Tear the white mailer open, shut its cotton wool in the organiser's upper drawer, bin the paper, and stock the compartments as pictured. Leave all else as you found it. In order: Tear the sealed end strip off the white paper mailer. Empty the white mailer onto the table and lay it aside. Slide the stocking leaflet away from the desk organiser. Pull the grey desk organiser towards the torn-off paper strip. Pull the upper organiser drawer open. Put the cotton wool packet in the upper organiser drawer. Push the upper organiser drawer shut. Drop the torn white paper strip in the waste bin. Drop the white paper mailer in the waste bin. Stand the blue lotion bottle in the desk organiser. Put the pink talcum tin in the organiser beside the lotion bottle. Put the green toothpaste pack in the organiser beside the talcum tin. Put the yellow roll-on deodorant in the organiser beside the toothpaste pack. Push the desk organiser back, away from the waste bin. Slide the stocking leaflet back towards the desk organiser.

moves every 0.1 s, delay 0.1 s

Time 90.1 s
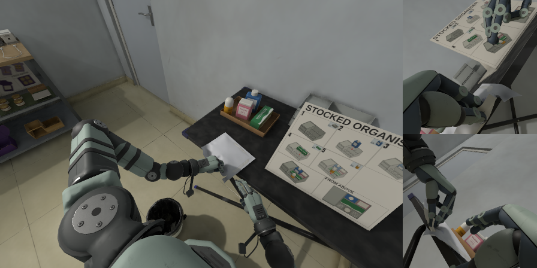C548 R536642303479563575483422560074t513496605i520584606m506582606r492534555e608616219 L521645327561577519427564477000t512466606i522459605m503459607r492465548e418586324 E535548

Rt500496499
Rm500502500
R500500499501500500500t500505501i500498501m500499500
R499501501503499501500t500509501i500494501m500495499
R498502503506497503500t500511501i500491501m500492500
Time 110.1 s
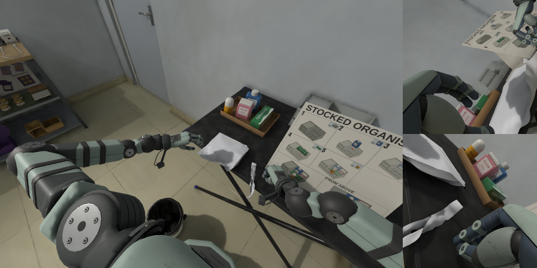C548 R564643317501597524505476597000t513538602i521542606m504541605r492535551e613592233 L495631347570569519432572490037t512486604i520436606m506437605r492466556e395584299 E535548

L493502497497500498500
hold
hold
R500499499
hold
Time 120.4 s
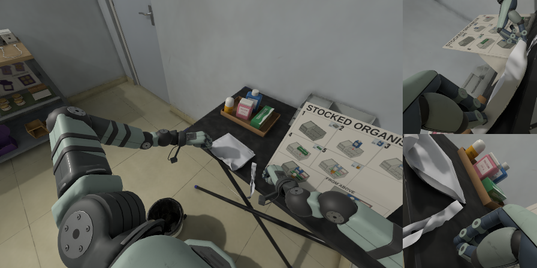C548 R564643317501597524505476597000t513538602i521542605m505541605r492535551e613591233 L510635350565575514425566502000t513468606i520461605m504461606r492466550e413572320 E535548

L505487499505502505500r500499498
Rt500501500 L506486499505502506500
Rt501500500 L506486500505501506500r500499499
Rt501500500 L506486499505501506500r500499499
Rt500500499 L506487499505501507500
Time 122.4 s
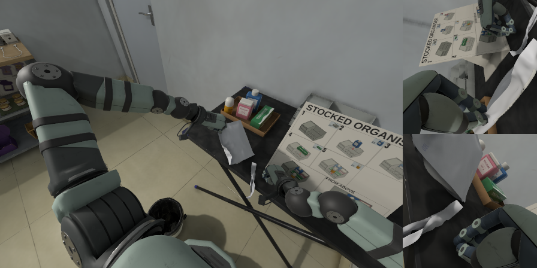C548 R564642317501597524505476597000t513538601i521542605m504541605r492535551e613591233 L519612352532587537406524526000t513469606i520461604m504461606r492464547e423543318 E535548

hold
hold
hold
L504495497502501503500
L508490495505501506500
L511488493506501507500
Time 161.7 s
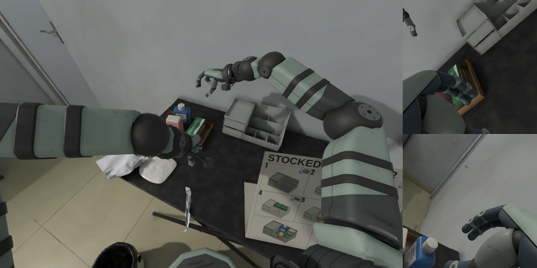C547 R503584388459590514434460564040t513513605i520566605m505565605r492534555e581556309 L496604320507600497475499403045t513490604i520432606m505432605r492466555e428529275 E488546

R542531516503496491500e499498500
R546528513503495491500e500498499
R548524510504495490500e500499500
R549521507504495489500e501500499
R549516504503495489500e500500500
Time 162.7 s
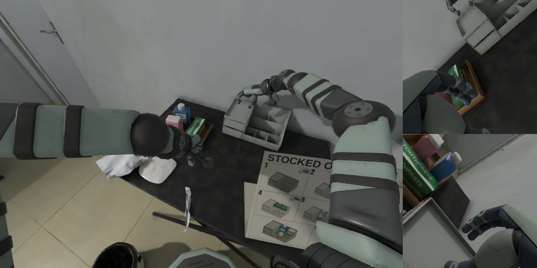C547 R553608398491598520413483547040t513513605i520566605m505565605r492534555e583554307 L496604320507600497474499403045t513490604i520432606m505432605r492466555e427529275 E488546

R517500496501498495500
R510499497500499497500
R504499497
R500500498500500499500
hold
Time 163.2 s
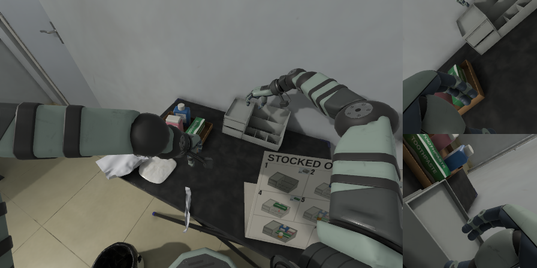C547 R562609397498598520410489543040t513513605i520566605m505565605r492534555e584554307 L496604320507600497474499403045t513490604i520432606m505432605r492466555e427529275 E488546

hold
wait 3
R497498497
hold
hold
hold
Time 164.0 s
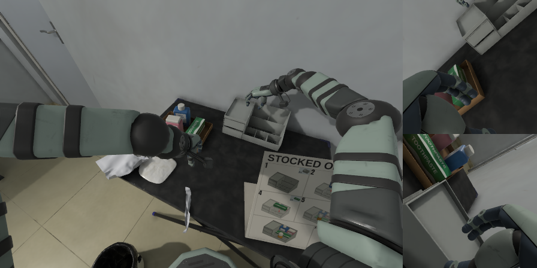C547 R561609396498598520410490543040t513513605i520566605m505565605r492534555e584553306 L496604320507600497474499403045t513490604i520432606m505432605r492466555e427529275 E488546

R499507498t500503500i500497500m500497500
R497515498t500505500i500495500m500495500
R497518498t500505500m500495500
R497518498t500505500i500495500m500494500
R497517497t500505500i500496500m500494500
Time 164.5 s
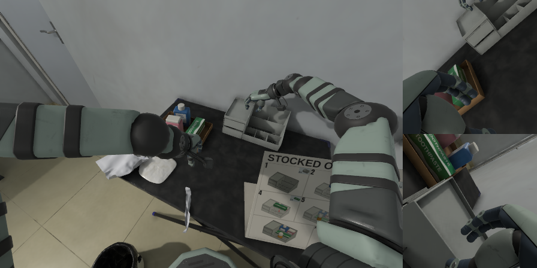C547 R561614396498598520410490543032t513517605i520561605m505561605r492534555e584555307 L496604320507600497474499403045t513490604i520432606m505432605r492466555e427529275 E488546

R497514497t500505500i500496500m500494500
R498508498t500505500i500496500m500494500
R499503498t500505500i500496501m500494500
Rt500505500m500494500
Rt499506500i500494500m500494500
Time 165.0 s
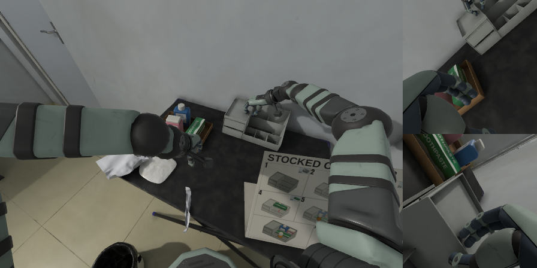C547 R560619396498598521410489543017t513524605i519556605m505552606r492534555e585558308 L496604320507600497474499403045t513490604i520432606m505432605r492466555e428529275 E488546

Rt499506499i500493499m500494499
Rt500506499i500492499m500494499
Rt500505500i500492499
Rt500499500i500492499
Rt500499500i500492499m499500500
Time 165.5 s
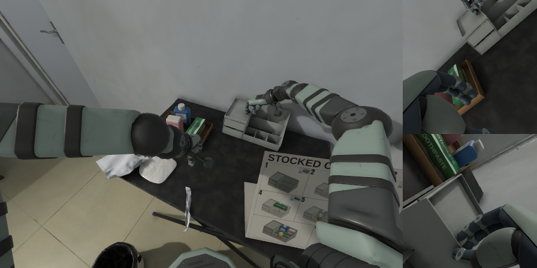C547 R560619397498598521410489543004t512530605i520551606m505543605r492534555e585558308 L496604320507600497474499403045t513490604i520432606m505432605r492466555e428529275 E488546

R500505496i500492499
R494505487t501514496i499493497m499495497r500500499
R488505477499499499500t503525490i497489494m499490494r500500497e508483490
R484505471t505532484i497489494m499486492
R481504469r500500498
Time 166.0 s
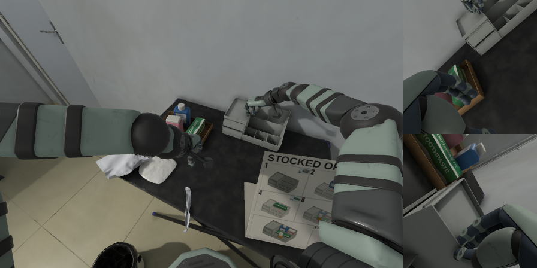C547 R557619392498598521410489543000t510532604i519542604m503542604r492534554e587554305 L496604320507600497474499403045t513490604i520432606m505432605r492466555e427529275 E488546

R480504469t507529485i498490495r500500498
R481504469499499499500r500500498
R482504469m498486491r500500498
R482504469
R481504469498499500500r500500498
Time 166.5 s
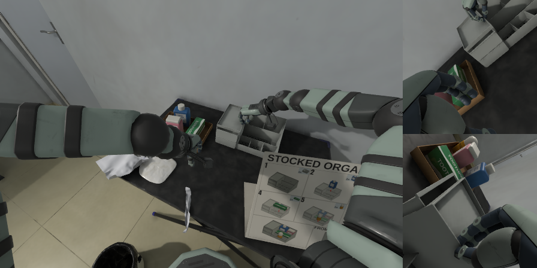C547 R547619378498598521410489542000t511533604i519542604m506542605r492534551e592545297 L496604320507600497474499403045t513490604i520432606m505432605r492466555e427529275 E488546

R482504470
R483504472
R485504475499499499500r500501499
R491504483
Ri498491496r500501499
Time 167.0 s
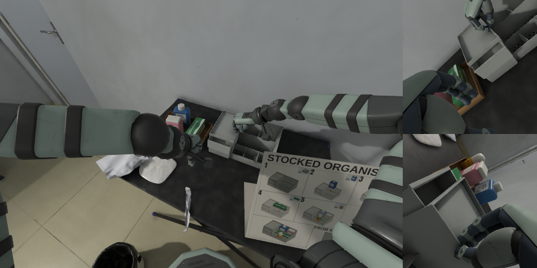C547 R539619364498598521409489541000t511533604i519542604m506542605r492534548e595541292 L496604320507600497474499403045t513490604i520432606m505432605r492466555e427529275 E488546

hold
R500504497
Rt506529485r500501499 L501501501
L506505508504502499500
L513509515508503499500
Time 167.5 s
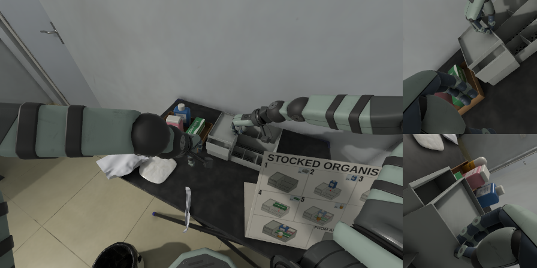C547 R538619363498598521409489541000t512533604i520542604m506542605r492536547e595540292 L496604320507600497474499403045t513490604i520432606m505432605r492466555e428529276 E488546

L517512520510504499500
L519514522510505499500
L519514523511505498500
L519514522511505498500
L519514522511505498500
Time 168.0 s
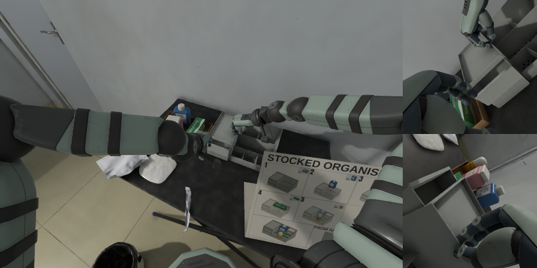C547 R538619363498598520409489541000t512533604i520542604m506542605r492536547e595540292 L505611332509599514467516407045t513490604i520432606m505432605r492466555e435535282 E488546

L519514522511505498500
Rt506529484m498485490 L516512519509504499500
L513509514507503499500e507517509
L507504508505502499500
L501501502
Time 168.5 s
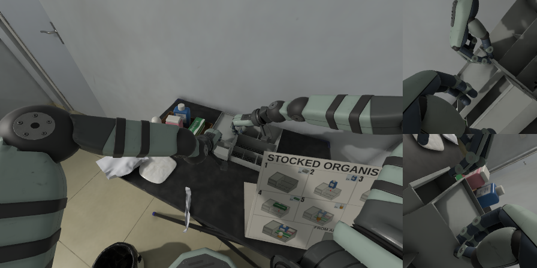C547 R538619363498598520409489541000t512533604i520542604m505542605r492536547e595540292 L515618343514595530460533414045t513490604i520432606m505432605r492466555e441544289 E488546

hold
hold
L499504499
L499509498
L499512498
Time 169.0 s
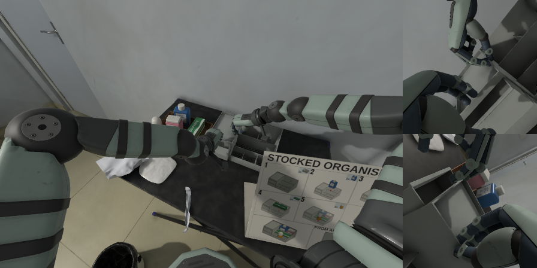C547 R538619363498598520409489541000t513533604i520542604m505542605r492536547e595540292 L516618344515594531460534415045t513490604i520432606m505432605r492466555e441546289 E488546

L499513499
L499514499
L498513498
L494508489499500500500
L490501479498500501500
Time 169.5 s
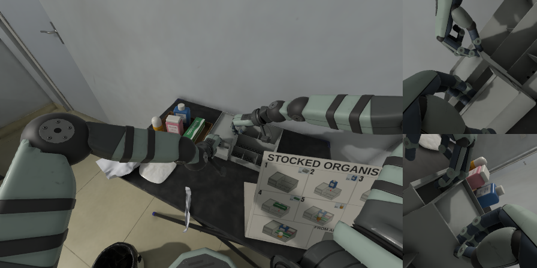C547 R538619363498598520409489541000t513533604i520542604m505542605r492536547e595540292 L515626343514594531460534415045t513490604i520432606m505432605r492466555e442550291 E488546

Ri497492496 L488498473497500501500
L487498471497500501500
L486499471497500501500i499503500m500503500
L486499472497500501500
L486499472497500502500m500504500
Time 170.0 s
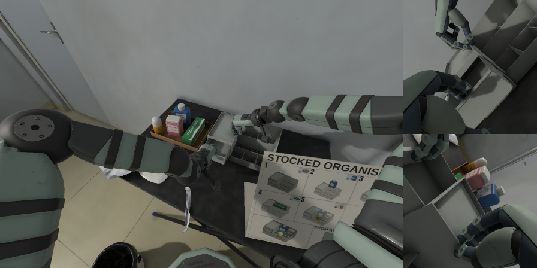C547 R537619362497598520409489540000t512533604i520543604m505542605r492536547e595540292 L509626330513595527459530414047t513490604i520430606m505430605r492466555e437545288 E488546

L487498472i500504499e495492495
L488499474498500501500m500504499
L490497478498500501500m500504499
L494486488498500501500
L496476499i499503500
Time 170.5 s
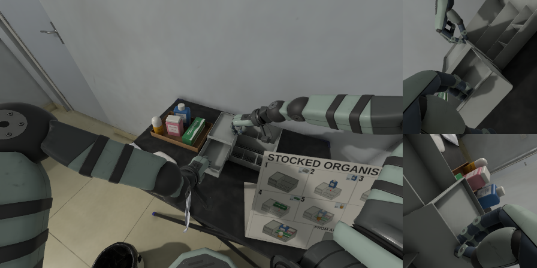C547 R537619362497598520409489540000t512533604i520543604m505543605r492536547e595540292 L503625316511597523459525412046t513490604i520432605m505431605r492466555e435540286 E488546

Rt506528485m498484489 L483477506498501501500
L467483510497502503500i500499500m500499500
L455491514497502505500m500498500e448506483
L450497517496503506500
L450506520496503506500
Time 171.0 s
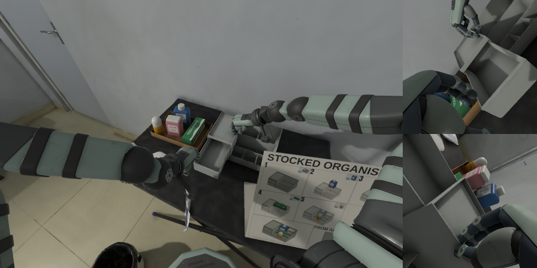C547 R538619363498598520409489540000t512533604i520543604m506542604r492536547e595540292 L490616320506598519456519413044t513490604i520433605m505433605r492466555e418536277 E488546

L453514523496503506500
L455520524496503506500
L458523524496503506500
L466520520497502505500
L476514515498501504500
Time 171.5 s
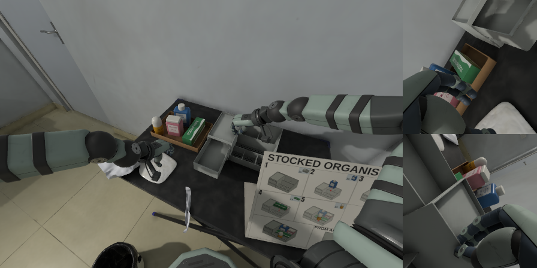C547 R538619363498598520409489541000t512533604i520543604m506542604r492536547e596540292 L465624332496599511449507414045t513489604i520432605m505432605r492466555e401546271 E488546

Ri498492497m498483489 L487507507499501502500
L496502502
hold
hold
hold
hold
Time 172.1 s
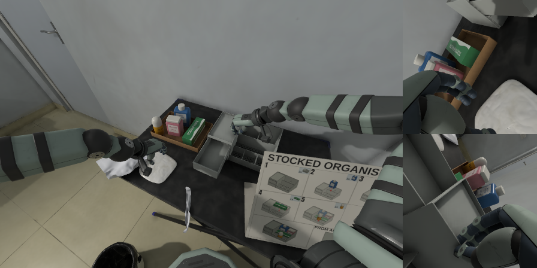C547 R538619363498598520409489541000t513533604i520543604m505542605r492536547e596540292 L458628336493599509448504415045t513489604i520432605m505432605r492466555e400548271 E488546

L501500500
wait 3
Lt500501500i500498501
Lt500505501i500493502m500496501r500501505
Lt500512501i499486501m499489501r499499523
Lt500517499i498486499m499483500r498476543
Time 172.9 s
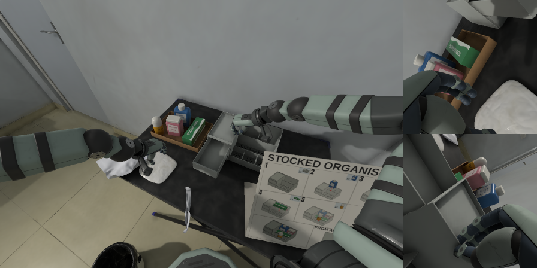C547 R538619363498598520409489541000t513533604i520543604m505542605r492536547e596540292 L458628336493599509448504415049t513491605i520429606m505431605r492466556e400548271 E488546

Lt500515498i498487498m498483500r498452540
Li499492498m499489499r499452522
Lr500466503
hold
Lr500493499
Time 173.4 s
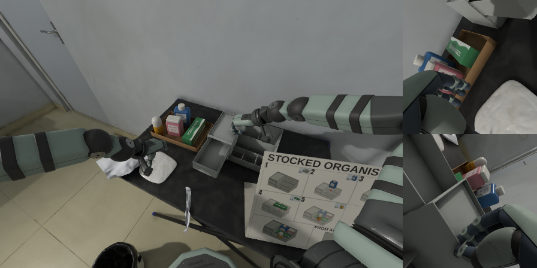C547 R538619363498598520409489541000t513533604i520543604m505542605r492536547e596540292 L458628336493599509448504415081t513510603i518411604m504411605r490417604e400548271 E488546

hold
L499507500498500499500e498508503
Rt505528485i498493497m499483488 L498518500497500498500
L496525501496500497500
L496527501496500497500
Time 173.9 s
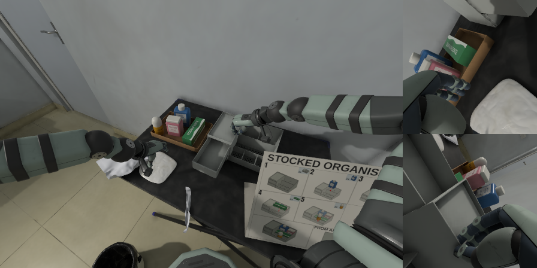C547 R538619363498598520409489541000t513533604i520543604m505542604r492536547e595540292 L458632337495600506448503415081t513510603i518411604m504411605r490410602e399551272 E488546

L497524501497500497500
L498520500
L499515499
L500513499
L500509499
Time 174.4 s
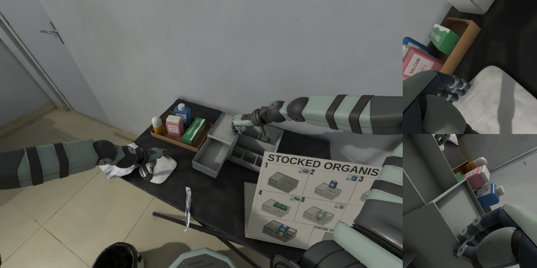C547 R538619363498598520409489541000t513533604i520543604m505542604r492536547e596540292 L457644337499600502448501415081t513510603i518411604m504411605r490410602e399559275 E488546

hold
hold
Li500503501m500501501
Lt501496501i500507501m500505500r500504500
Lt501495501i500508501m500506500
Lt501494501m500506500r500504500
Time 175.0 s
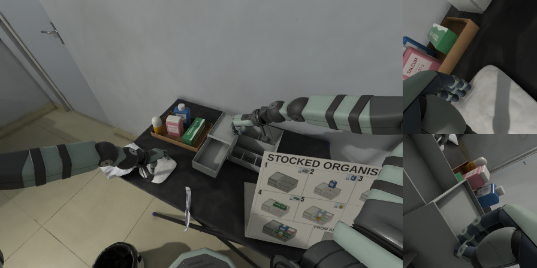C547 R538619363497598520409489541000t513533604i520543604m505542604r492536547e595541292 L457645337499600503448502415081t512511603i518414605m503414605r490413603e399559276 E488546

Lt501491502i500507501m500506501r500504500
Lt501489502i500507501m500506501r500504500
Lt500495502m500506501r500504500
Li500506500m500506500r500504500
Lr500504500
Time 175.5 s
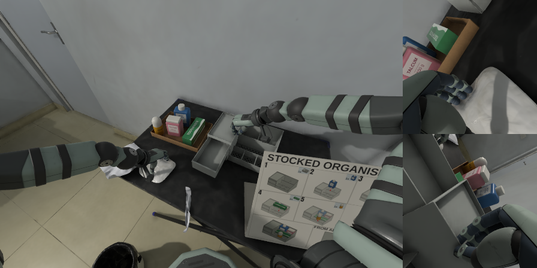C547 R538619363497598520409489541000t513533604i520543604m505542604r492536547e595541292 L457645337499600503448502415078t512510603i518420605m503419605r490419602e399559276 E488546

Rt504528485i498494498 Lt501496501i500505500m500505500r500504500
L498505498t501500500i500506500m500506500r500504500
Li500507500r499504500
Lm500506500r499504500
Li500507501m500505501r500504500
Li500507501m500505501r500505500
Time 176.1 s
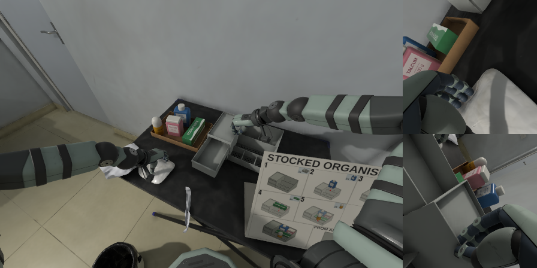C547 R538619363497598520409489541000t512533604i520543605m505542604r492536547e595541292 L457645338499600503448502415076t512513602i517425605m503424605r489426602e399560276 E488546

Lm500505500r500505500
Li500505500m500505500r500505500
Lm500505500r500505500
Li500504500m500505500r500505500
Li500505500m500505500r500505500
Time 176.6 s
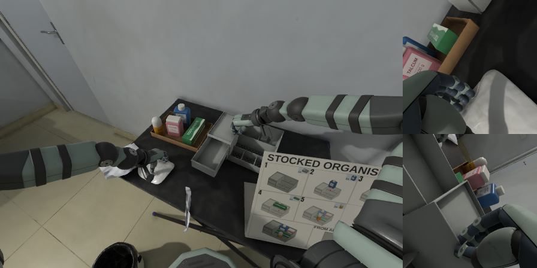C547 R538619363497598520409489541000t512533604i520543605m505542604r492536547e595541292 L457645338499600503448502415074t512514602i517428605m503428605r489432603e399560276 E488546

Lm500505500r500505500
Lm500505500r500505500
Li500505500m500505500r500506499
Lm500505500r500506499
Li500505500m500505500r500506500
Lm500505500r500505500
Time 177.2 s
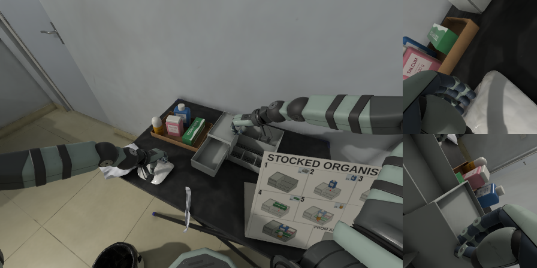C547 R538619363497598520409489541000t512533604i520543605m505542604r492536547e595541292 L457645338499600503448502415072t512515601i517431605m503431605r489438602e399560276 E488546

Li500505500m500505500r500505500
Li500505500m500505500r500506500
Li500505500m500506500r500506500
Li501505500r500507499
Li501506500m500506500r501507499
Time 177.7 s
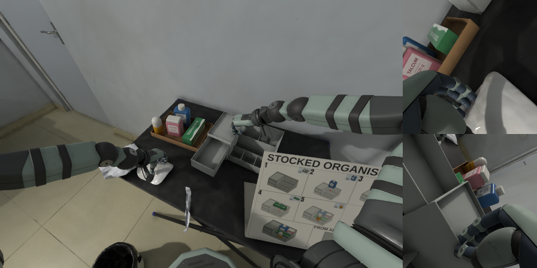C547 R538619363497598520409489541000t512533604i520543605m505542604r492536547e595541292 L457645338499600503448502415068t513516601i517435606m503436606r489443603e399560276 E488546

Li500506500m500506500r501507499
Li500506499m500506499r501507499
Li500507499m500507499
hold
Li500505500m500506500
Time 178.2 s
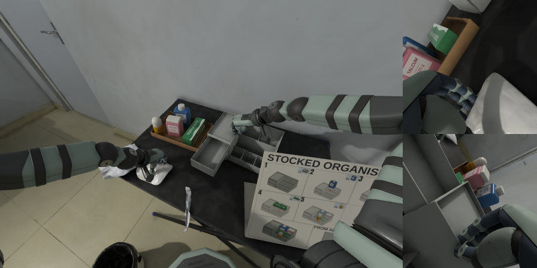C547 R538619363497598520409489541000t512533604i520543605m505542604r492536547e595541292 L457645338499600503448502415064t513517601i517441605m503441606r490449603e399560276 E488546

Li500505500m500506500
Li500506500m500501500
Li500507499m500500499
Rt504528485i499494497m499483487 Li500504499m500502499r499500500
Lt500484505i500507498m500505499
Lt500476506i500511497m500507498
Lt500471506i500514495m500508497
Li500512496r501500500
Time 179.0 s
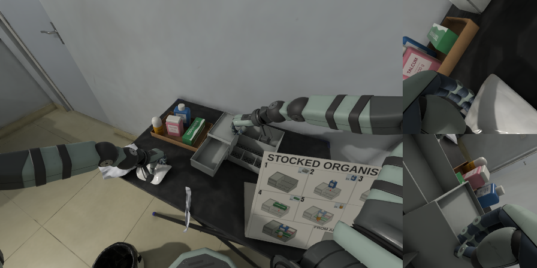C547 R538619363497598520409489541000t513533604i520544604m505542604r492536547e595541292 L457645338499600503448502415056t512513602i517446605m503445605r489450602e399560276 E488546

Lt501475504
Lt501474504i499511497m500506499r500502500
Lr500502500
Li500511497m500506499
Lt502476503i500511496r500502500
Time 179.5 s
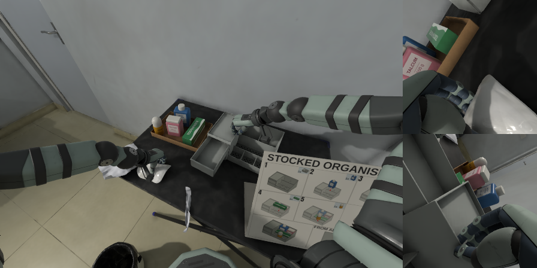C547 R538619363497598520409489541000t513533604i520544604m505542604r492536547e595541293 L457645338498600502448501415045t511507604i517449605m503449604r489452602e399559276 E488546

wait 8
Lm500505499
hold
Lt502477503r500501500
Li500509497
hold
hold
hold
hold
Lr500501500
Rt502528485i498494498
L499498498
L500487498
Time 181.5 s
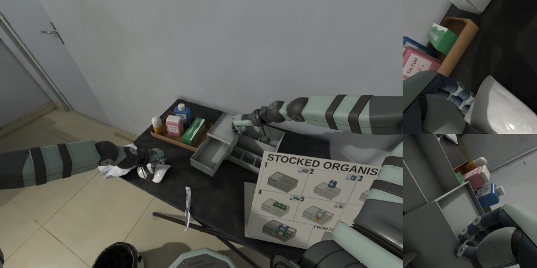C547 R538619363497598520409489541000t512533604i520544604m505542604r492536547e595541293 L457644338498600502448501415041t511505605i518452604m503450605r489453603e399559276 E488546

L502478498t502479502e497492494
L504472498501501499500t501481501i499509497r501502499e498488493
L506469496501505500500e499484492
L508465496502509500500m501503498r500503499
L509463495502512501500i500510496
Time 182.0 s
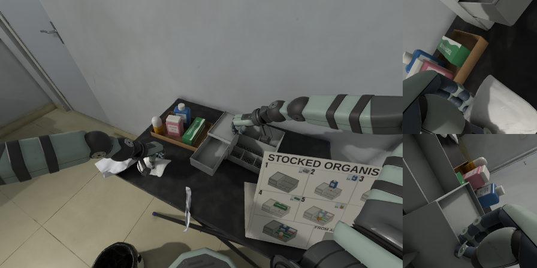C547 R538619363497598520409489541000t512533604i519544604m505542604r492536547e596540292 L459631336499600503443502418032t513496607i517452605m503452604r490453603e399553272 E488546

L510462494502514501500
L510466495502513501500m500503499
L507474496502510501500
L504485497501506501500
hold
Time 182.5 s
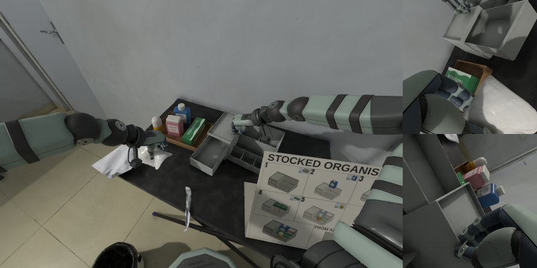C547 R538619363497598520409489541000t512533604i519544604m505542604r492536547e596540292 L463614334498600507427503432031t513496607i517452605m504453604r489453603e399543267 E488546

L500499500
L500500500
hold
L504499499500504499500
L510498498500510499500
L515497497500514500500
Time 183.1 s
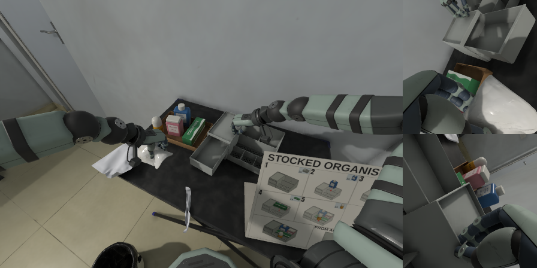C547 R538619363497598520409489541000t512533604i519544605m505542604r492536547e596540292 L464613334498600507425503434031t513496607i517452605m504453604r489453603e399543267 E488546

L518497496500517500500
Ri499495498 L520496496500518500500
L519496496500518500500
L519496496500518500500e511503512
L519496496500518499500
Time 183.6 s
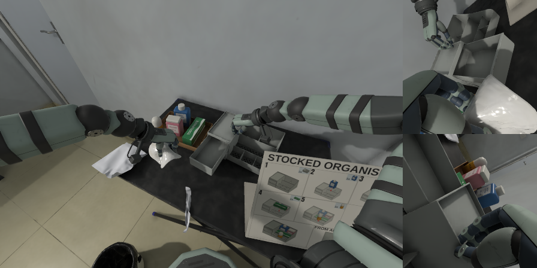C547 R538619363497598520409489541000t512534604i519544604m505542604r492536547e596540292 L474611332501600507408504460031t513496607i517452605m504453604r489453603e404542271 E488546

L520497497500519499500
L522498498500519500500
L523498500500518500500
L524499502499518500500
L526500503499518500500
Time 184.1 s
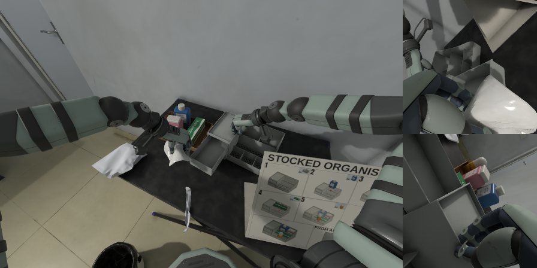C547 R538619363497598520409489541000t512534604i519544604m505542604r492536547e596540292 L486610331504600506400504495031t513496607i517452605m504453604r489453603e413543278 E488546

L527501504500518500500
L527501505500518499500
L527501505500518499500
L527501504500518500500
L527500504500518500500
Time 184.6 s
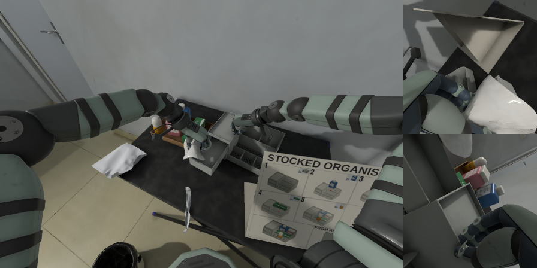C547 R538619363497598520409489541000t512534604i519544604m505542604r492536547e595540292 L500611333506600503404505529031t513496607i517452605m504453604r489453603e431545287 E488546

L523500504500516500500
L517500503501512500500
L509500501501507500500
L503500499
hold
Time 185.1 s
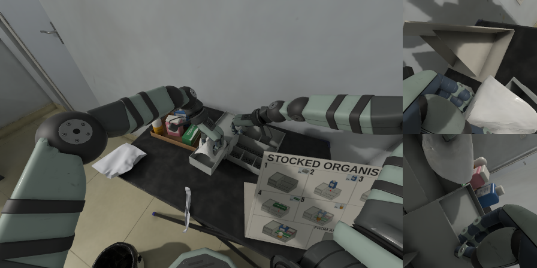C547 R538619363497598520409489541000t512534604i519544604m505542604r492536547e595540292 L511611335507600502415505552031t513496607i517452605m504453604r489453603e448549291 E488546

hold
hold
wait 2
L498500500
hold
L499500499
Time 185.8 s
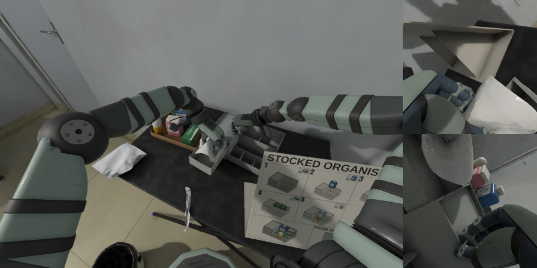C547 R538619363497598520409489541000t512534604i519544604m505542604r492536547e595540292 L511611335507600502415505553031t513496607i517452605m504453604r489453603e448549291 E488546

hold
hold
L496507500499502500500
L493514502498503500500
L494518502499503501500
L496518501
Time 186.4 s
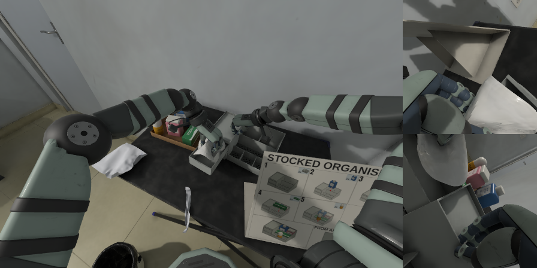C547 R538619363497598520409489541000t512534604i519544604m505542604r492536547e595540292 L510614336507600500416506554031t513496607i517452605m504453604r489453603e449551292 E488546

L498519500499501501500
L498520500t501485500
L499520499
L499519500
L500514502499499500500
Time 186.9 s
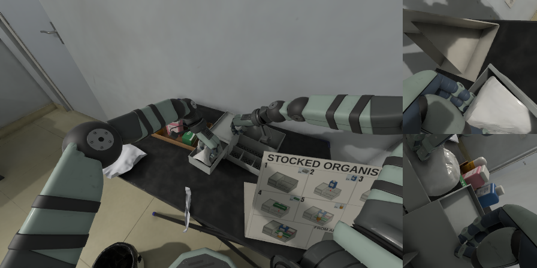C547 R538619363497598520409489541000t512534604i519544605m505542604r492536547e595540292 L509624336505600499417505556031t511496606i517452605m504453604r489453603e451557293 E488546

L503508506i500510496r501503499
L505505507
L506503507
L504502504
L502502501
